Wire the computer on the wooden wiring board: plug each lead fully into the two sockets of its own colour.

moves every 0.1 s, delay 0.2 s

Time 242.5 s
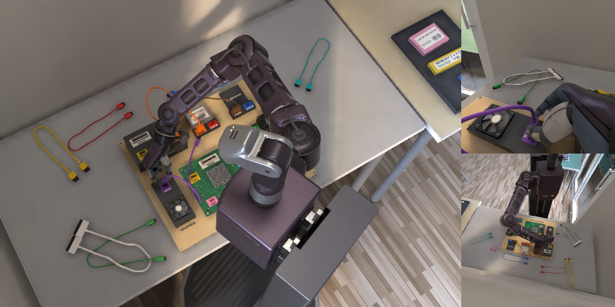C567 R469879391531580449413502450006t512526604i513551605m506538553r491536547l482535543e524807448

R500504498
R500504498
R500503499
Rt501510498
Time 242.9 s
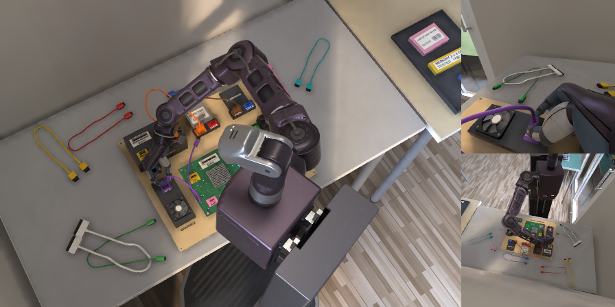C567 R469881391535577446413506452006t512526604i513551605m506538553r491536547l482535543e524811447

Rt501512497i502490497
Rt501513496i502489496
R500501499501500500500t501516495i502486495
R500501499505499503500t501517494i502484494
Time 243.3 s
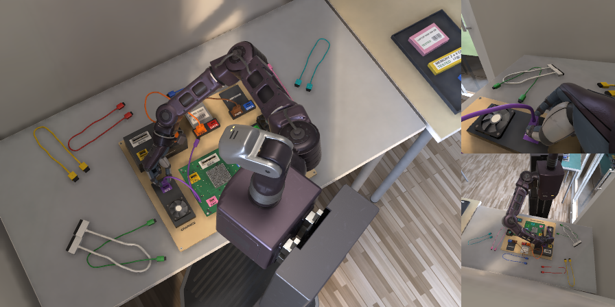C567 R469882391535577446413505452006t512526604i513551605m506538553r491536547l482535543e524811446

R501501499509499506500t501518494i503483494
R501501499512499507500
R501502498513499507500
R500502497513498507500
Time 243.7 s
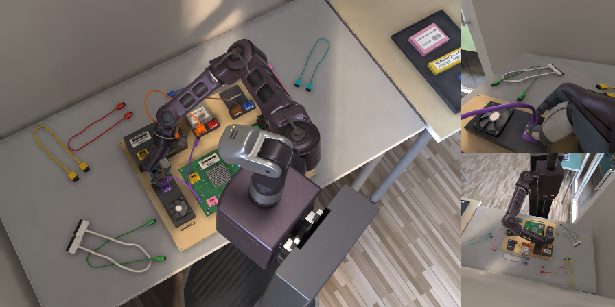C567 R469882391531583453413505451005t513527604i514551605m506538553r491536547l482535543e523807447

R501501498512499507500
hold
R500501500503500502500
hold
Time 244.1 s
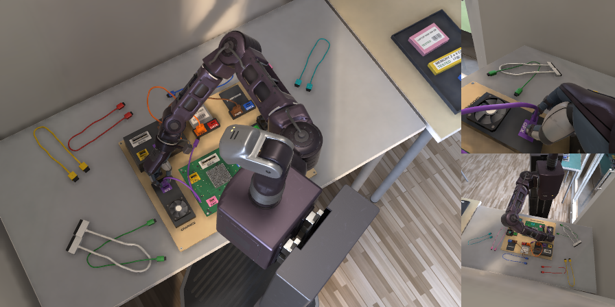C567 R469882391523592469413505451005t513527604i515551606m506538553r491536547l482535543e517797446

R500502500
hold
Rt501521492i502479491
R501504500500500501500t503532484i504470482
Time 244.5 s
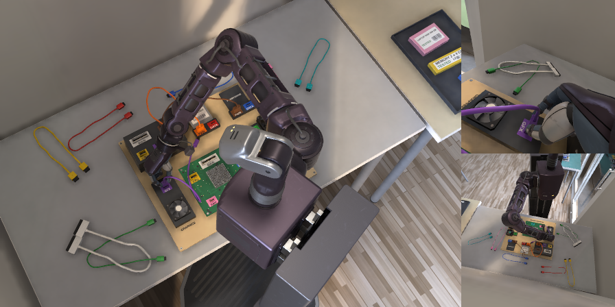C567 R469882391522593469413504451005t513527604i515551606m506538553r491536547l482535543e517796446

R501506501499500502500t504535481i506467479
R501507501499500502500t504535481i506466479
R501508502499500502500
hold
